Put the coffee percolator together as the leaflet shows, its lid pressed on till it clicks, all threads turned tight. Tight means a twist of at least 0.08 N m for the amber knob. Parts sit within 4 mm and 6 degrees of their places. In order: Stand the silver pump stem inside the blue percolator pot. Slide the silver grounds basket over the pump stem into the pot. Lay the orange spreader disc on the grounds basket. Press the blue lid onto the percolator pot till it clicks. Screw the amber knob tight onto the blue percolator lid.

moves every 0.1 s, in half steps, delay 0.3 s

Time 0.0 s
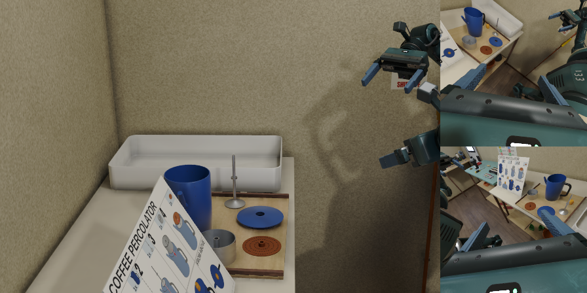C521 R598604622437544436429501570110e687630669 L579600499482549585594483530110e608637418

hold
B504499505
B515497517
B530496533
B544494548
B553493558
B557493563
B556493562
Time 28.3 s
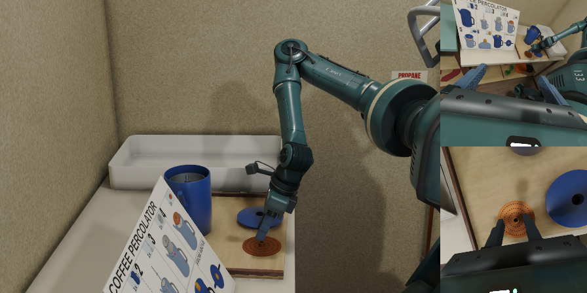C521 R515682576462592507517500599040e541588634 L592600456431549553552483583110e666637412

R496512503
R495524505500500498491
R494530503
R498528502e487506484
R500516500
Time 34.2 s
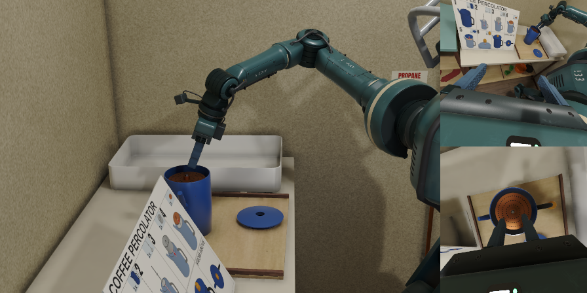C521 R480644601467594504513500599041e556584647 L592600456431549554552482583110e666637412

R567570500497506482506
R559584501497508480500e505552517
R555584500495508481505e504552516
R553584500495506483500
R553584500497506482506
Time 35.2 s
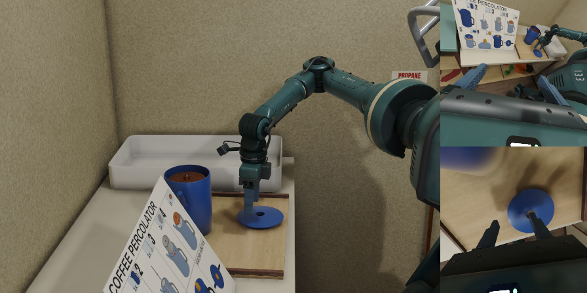C521 R514680602499600501527500596063e563605656 L592600456431549553552483583110e666637412

hold
R498508502
R497516507
R499520506
R500520502
R500520500
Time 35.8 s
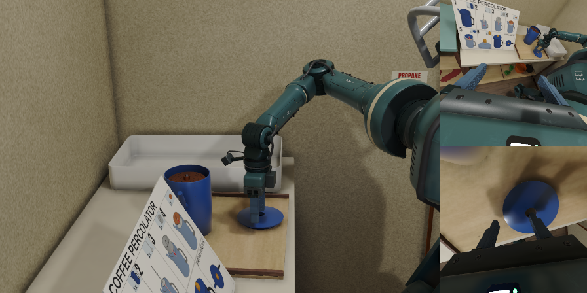C521 R516683602500600500527500596063e563606656 L592600456431549553552483583110e666637412

R500516500
R500510500
hold
hold
R500500498500500500487
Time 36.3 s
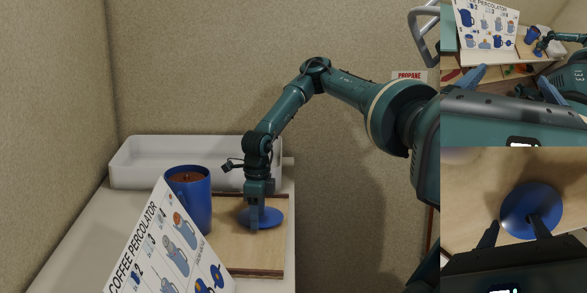C521 R515688603500600500527500596063e561604655 L592600456431549553552483583110e666637412

hold
R500500500
hold
hold
R500500500500500500495
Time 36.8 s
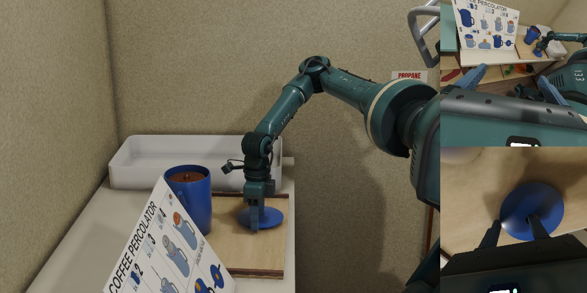C521 R515689602500600500527500596054e560604655 L592600456431549553552483583110e666637412

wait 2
R498456500
R494412499
R487394496500496500500e516508510
R482396499502494500500e497470494
R477396497502492500500e492444489
R477398497502492500500e489438483
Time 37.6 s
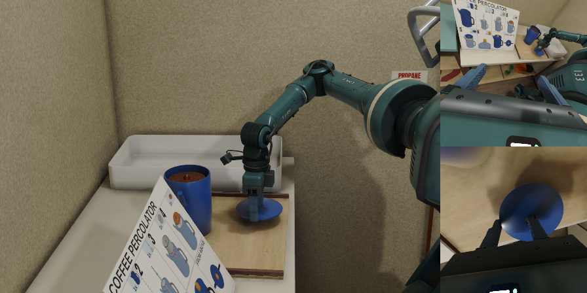C521 R514677602500600499527501596053e564607657 L592600456431549554552483583110e666637412

R473400496502494500500
R467408495500494500500
R442430491500494500500
R419458486500494500500
R402484481502492500500
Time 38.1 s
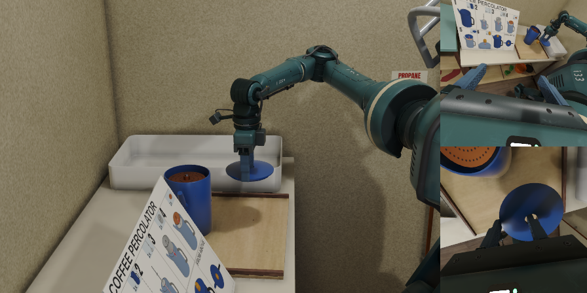C521 R508649601500600500520500598053e562590652 L592600456431549553552483583110e666637412

R398498479500492502500
R395502477500492502500
R402502482500494502500
R438502489
hold
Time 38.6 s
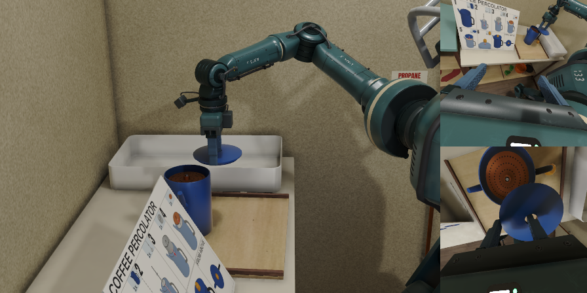C521 R484641596501600500513500599053e546577633 L592600456431549553552483583110e666637412

hold
hold
hold
hold
R500500502
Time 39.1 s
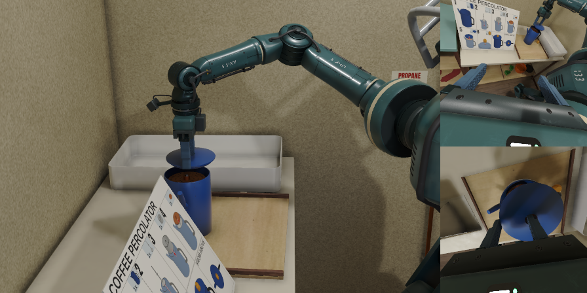C521 R474641594500600500511500599053e541577626 L592600456431549553552483583110e666637412

R500500502
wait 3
R489518494500500500490
R480536487
R482538489
R493528497
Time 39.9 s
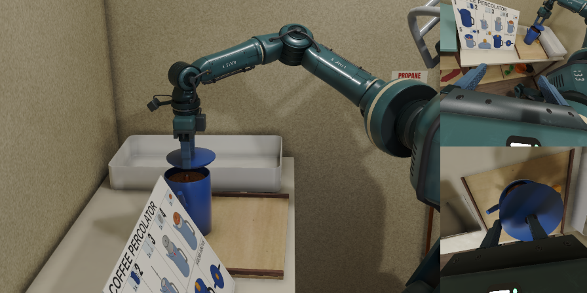C521 R473643594500600500511500599053e540577626 L592600456431549553552483583110e666637412

R500518500e497512505
R502514502
R500508500
hold
hold
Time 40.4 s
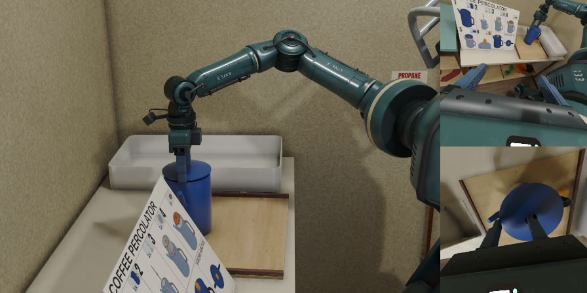C521 R471650592500600500511500599053e538581624 L592600456431549553552483583110e666637412

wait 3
R500498498
hold
hold
R500498500
hold
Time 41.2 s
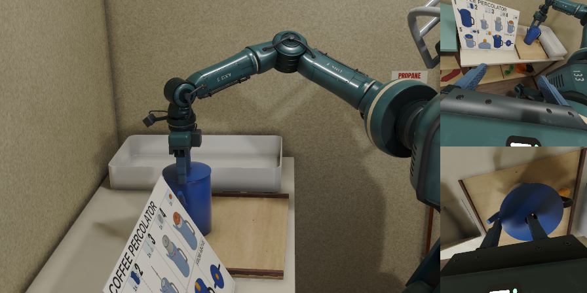C521 R471650592500600500511500599053e538581624 L592600456431549553552483583110e666637412

R500502500
R500514500
R500526500
R500532500500498500500
R500542500
R500542500
R500540500
R500526500
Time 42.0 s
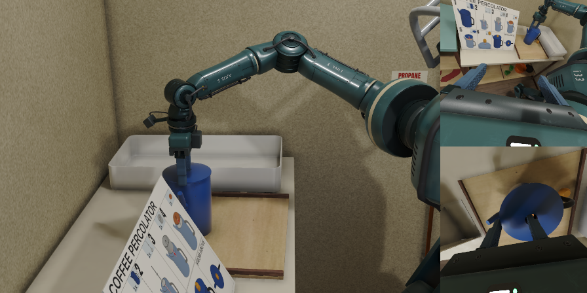C521 R471651592499600500511500599053e537581624 L592600456431549554553483583110e666637412

R500510500
R500498500
R500488500
R502486498
hold
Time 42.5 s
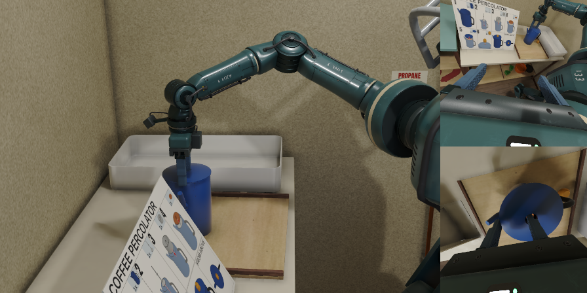C521 R471651592500600501511499599053e538581624 L592600456431549553552483583110e666637412

hold
hold
R500502500
R500508500502500500510
R500506500502500500509
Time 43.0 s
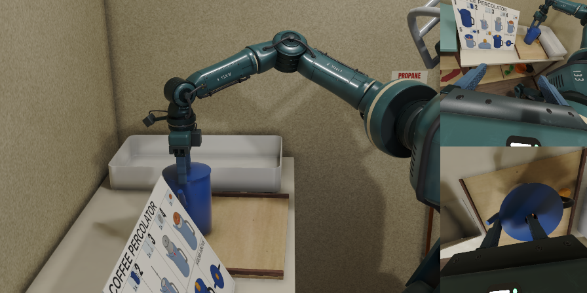C521 R471650592500600499510501599053e538580624 L591600456431549553552483583110e666637412

R500502502
hold
R500500502
R500484502
R500464502500498500500
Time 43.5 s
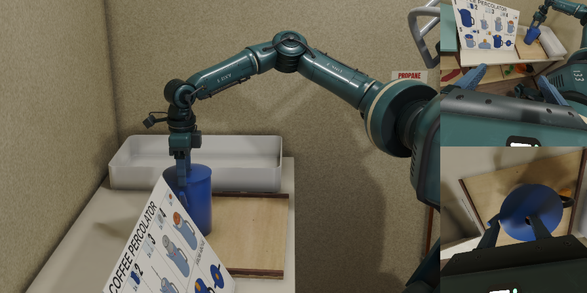C521 R471651592500600500510500599062e538581624 L592600456431549553552483583110e666637412

R499448508500486500500
R503448518502472500500
R506468538502466500500
R509490557500464500500e516514540
R510502567500462498500e519522546
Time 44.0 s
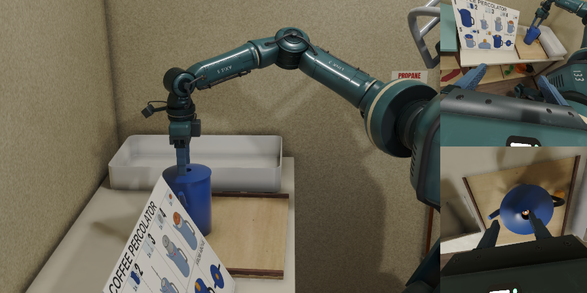C521 R471642594500600500500500600062e540578625 L592600456431549554552483583110e666637412

R510504567500462498497
R510502567500464500500
R510502567502464500500
R508506566502464500500
R508510566500462500500
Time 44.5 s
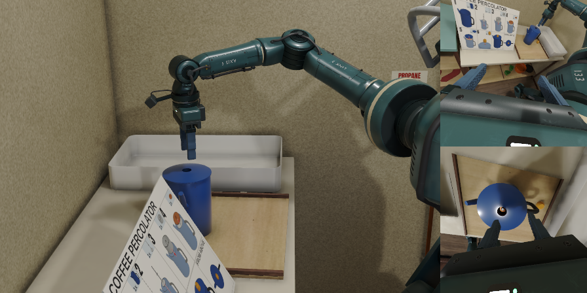C521 R474640611500600500466500594059e545582635 L592600456431549554552482583110e666637412

R510516563500462500500
R509524561500464500500
R506532556502466500500
R506542550502468500500
R505556536500476498500
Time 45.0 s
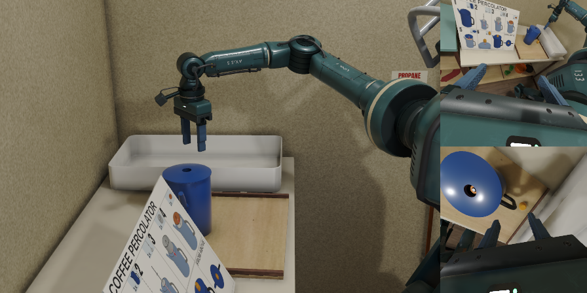C521 R476644629500600500436500577059e550588644 L592600456431549554552483583110e666637412

R503568522500484498500
R502580510500492500500e497530507
R500586502e497530505
R500590500
R500582498
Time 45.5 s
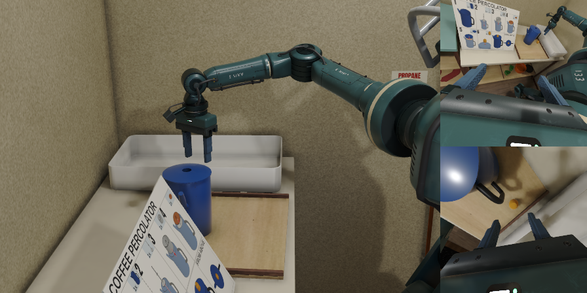C521 R478660638501600500422500562059e551595647 L592600456431549553552483583110e666637412

R502552500
hold
R500500500
hold
R500502498500500500492
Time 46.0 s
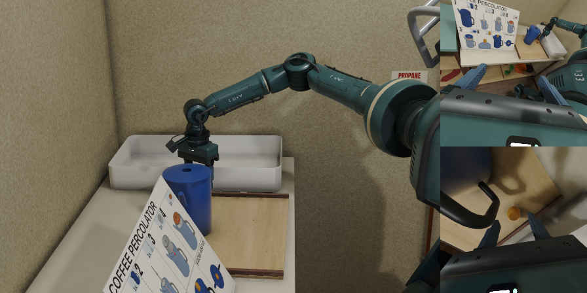C521 R478677638500600500422500563059e549599646 L592600456431549553552483583110e666637412

R500516498
R500530500500500500490e491500491
R500534502e488498490
R500530502e488498490
R500528500e488500490
R500528500e488498488
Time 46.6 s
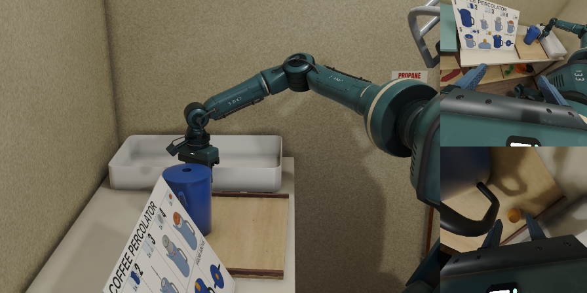C521 R478681637500600500422500563049e547599645 L592600456431549553552483583110e666637412

R500516500e493500493
R500504500500500500497
R500500500500500500497
R500500500500500500479
hold
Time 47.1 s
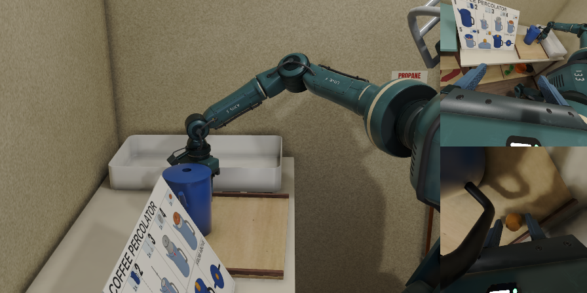C521 R478687637500600500422500563049e545599642 L592600456431549553552483583110e666637412

R500500500
hold
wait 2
R500454500500500500490
R500410500500496500500
R500398500500484500500
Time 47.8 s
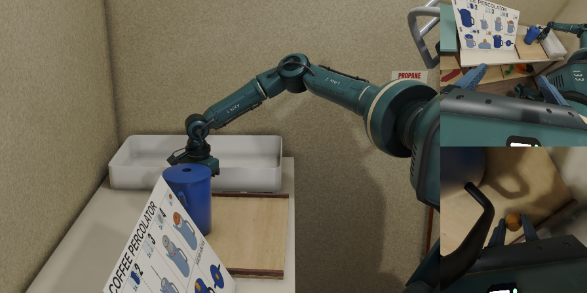C521 R478687637500600500422500563032e545599642 L592600456431549553552483583110e666637412

R500410500500472498500
R498414500500466498500
R500414500500464500500
R500416498502464500500
R499420492502464500500
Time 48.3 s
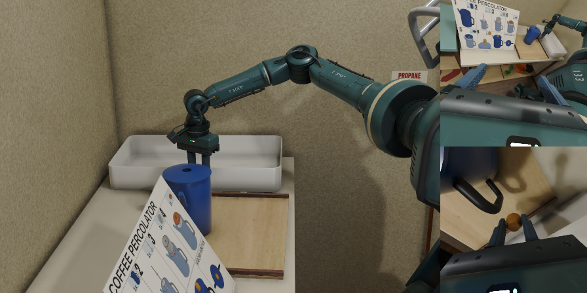C521 R477665638500600500414500550032e551592645 L592600456431549553552483583110e666637412

R496428474500462500500
R494440458500462500500e491476483
R491452441500464500500e484476476
R489464429500466498500e479478471
R488476423500464498500
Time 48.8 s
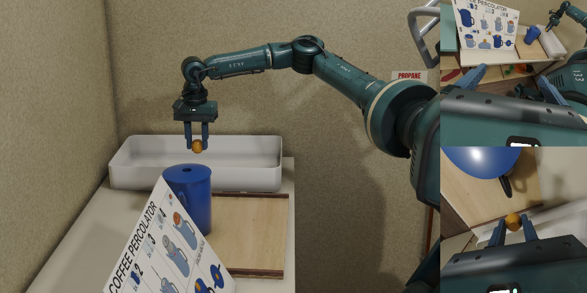C521 R477644634500600500402500517032e552585643 L592600456431549553552483583110e666637412

R488484421500464500500
R488492419500464500500
R488500421500466500500
R488518435500472500500
R493532453498478500500
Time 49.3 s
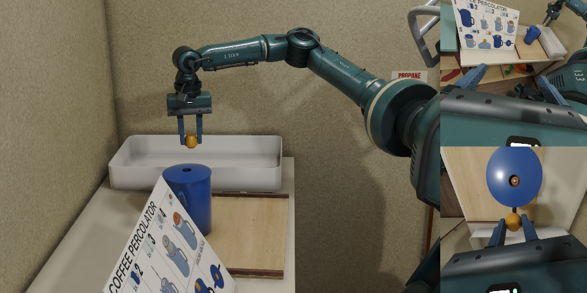C521 R474636614500600500401500483032e545580634 L592600456431549553552483583110e666637412

R496524474
hold
R500500500500500500500
hold
R500502500
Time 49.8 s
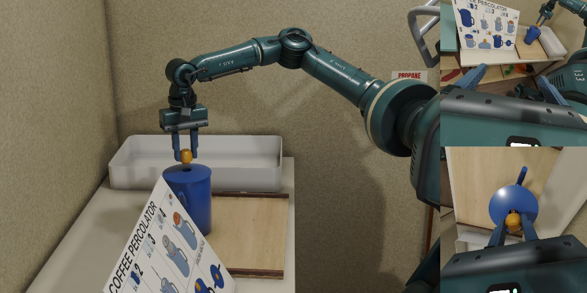C521 R472641600500600500407500464032e541579629 L592600456431549553552483583110e666637412

R502512498
R503522495
R502522498
R500516498
R500512500
R500510500
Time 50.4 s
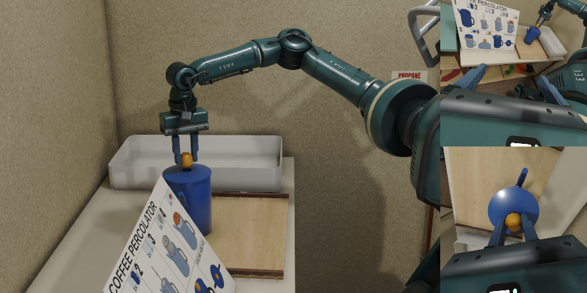C521 R472644600500600500407500464032e541580629 L592600456431549553552483583110e666637412

hold
hold
hold
R500504500500544500500
R500504500500588502500
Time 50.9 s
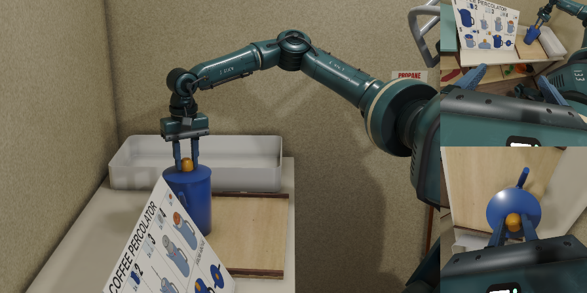C521 R472646600500600500407500464032e541581629 L592600456431549553552483583110e666637412

R500504500500604502500e501492494
R502504500500608500500
R502504502500608500500
R502504502500608500500
R502504500500608500500
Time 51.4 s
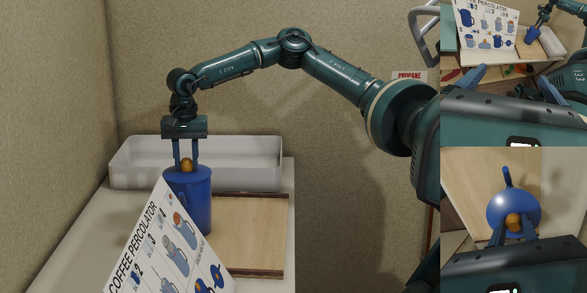C521 R472646600500600500403500524032e541579627 L592600456431549553552483583110e666637412

R502504500500610500500
R502504502500608500500
R502504502500608500500e502488490
R502504500500608500500
R502504500500610500500e501494496
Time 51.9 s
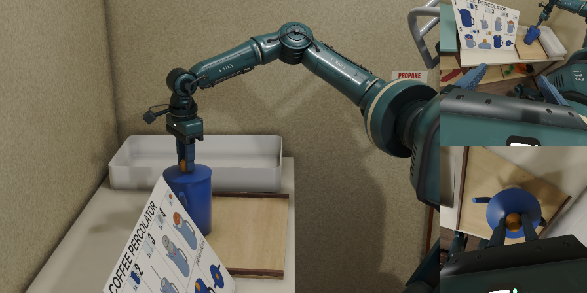C521 R472646600500600500469500595032e541574624 L592600456431549553552483583110e666637412

R504504499500606500500
R502504500500606500500e500500500
R502504498500610500500
R502506500500610500500e500502502
R502504498500608502500e501504504
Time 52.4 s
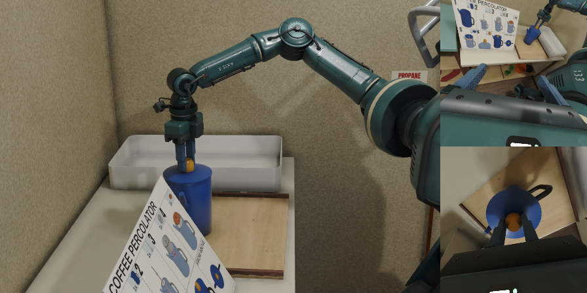C521 R472646600500600500562500578032e541572622 L592600456431549553552483583110e666637412

R502506500500608502500e501504504
R500506498500608500500e500500498
R500506498500608500500e498500498
R500504498500608502500
R500504500500602502510
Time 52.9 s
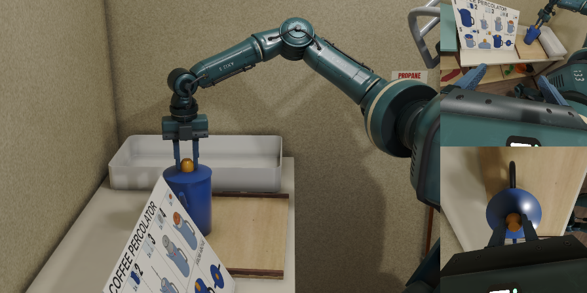C521 R472647600500600500599500489032e542573622 L592600456431549553552483583110e666637412

R500504500502564500500
R500502498502522500500
R500500500
R500500500500492502500e502504510
R500498500500454500500
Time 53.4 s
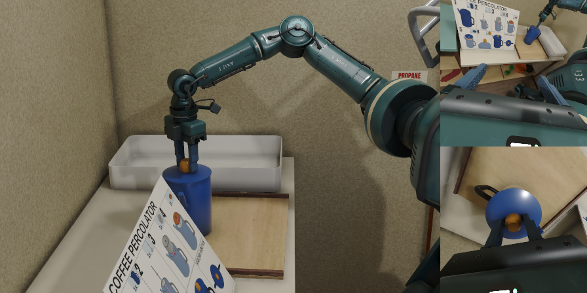C521 R472647600501600500563500422042e541570619 L592600456431549553552482583110e666637412

R500498500500412498500
R500498500500392500500
R500498500500390500500
R500498498500388500500
R500500498502388498500e496522515
